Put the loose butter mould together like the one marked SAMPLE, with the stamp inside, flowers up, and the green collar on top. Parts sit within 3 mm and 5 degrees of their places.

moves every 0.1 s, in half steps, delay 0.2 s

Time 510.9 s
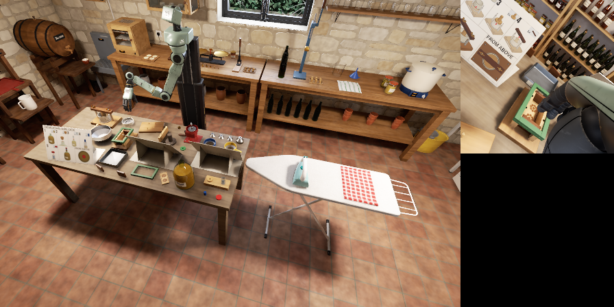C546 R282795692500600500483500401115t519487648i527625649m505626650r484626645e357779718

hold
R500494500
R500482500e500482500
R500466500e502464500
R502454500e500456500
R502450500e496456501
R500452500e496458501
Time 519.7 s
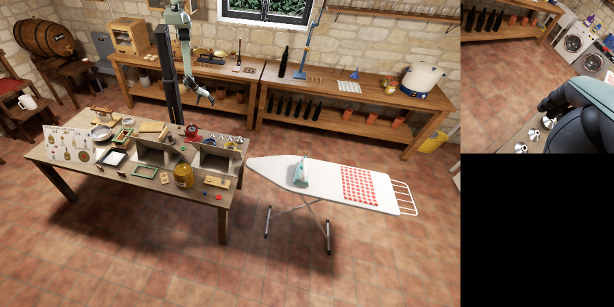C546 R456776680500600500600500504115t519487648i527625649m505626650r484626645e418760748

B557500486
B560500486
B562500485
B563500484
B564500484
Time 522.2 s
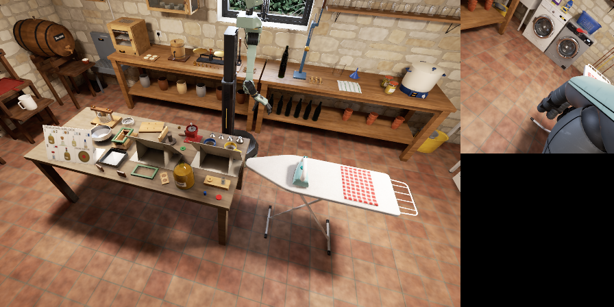C546 R579776655500600500598500480115t519487648i527625649m505626650r484626645e556760731

B511500498
B506500499
B503500498
B505500496
B511500491
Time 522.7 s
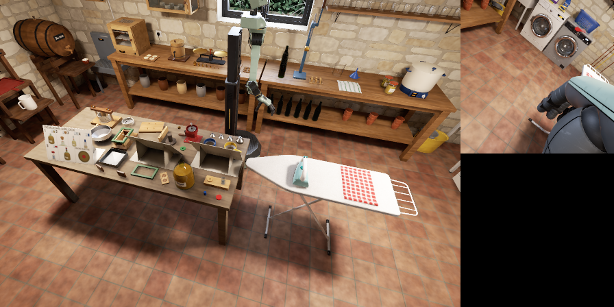C546 R584776654500600500598500479115t519487648i527625649m505626650r484626645e561760730

B518500485
B524499479
B530499474
B535499471
R498500500 B540499466
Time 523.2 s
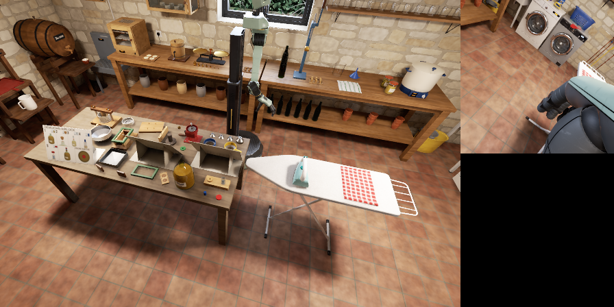C546 R586776649500600500596500472115t519487648i527625649m505626650r484626645e569760726

B545498461
B550498457
B553498455
B556497452
R500500498 B560497449
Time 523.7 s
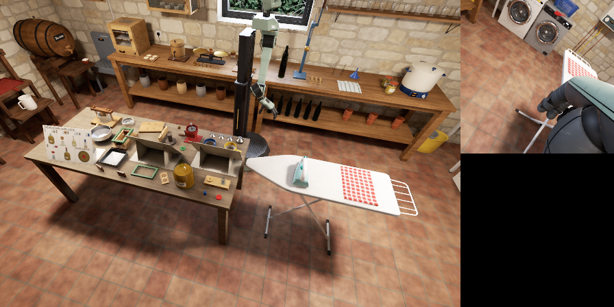C546 R590776637500600500591500458115t519487648i527625649m505626650r484626645e585760716

B561497450
B562497448
B564497447
B564497447
B563496446
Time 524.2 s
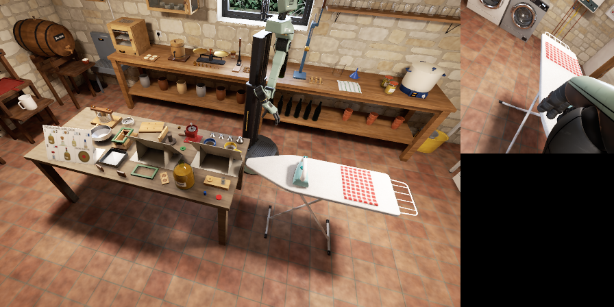C546 R593776622500600500581500442115t519487648i527625649m505626650r484626645e605760699

B561496447
B559497452
B557497454
B554497454
B551497458
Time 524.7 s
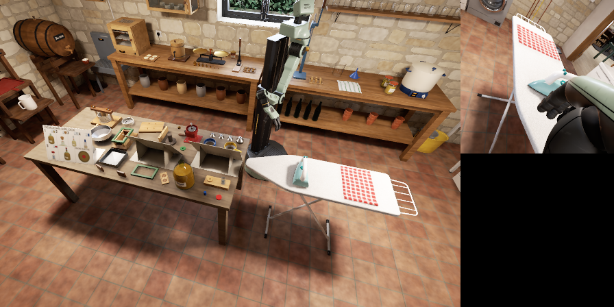C546 R593776605500600500568500427115t519487648i527625649m505626650r484626645e620760678

B547498463
B542498466
B537498469
B531499474
B526499480
